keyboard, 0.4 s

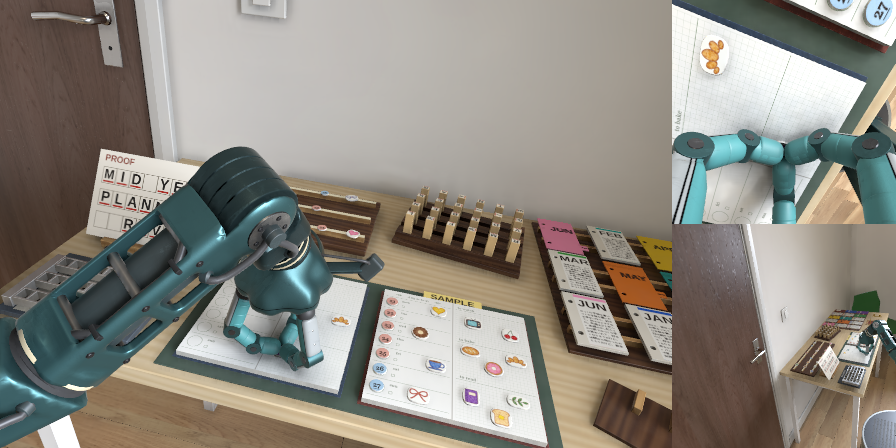R -28 401 374, 0 100 0, -38 0 -92, 3, tips 0 -10 136, 9 5 136, -9 5 136. Base. Camera 410, 4 51 86, 100 -8 0

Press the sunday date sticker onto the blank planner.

> r7 z5 thumb 0 -1 0 middle -1 1 0
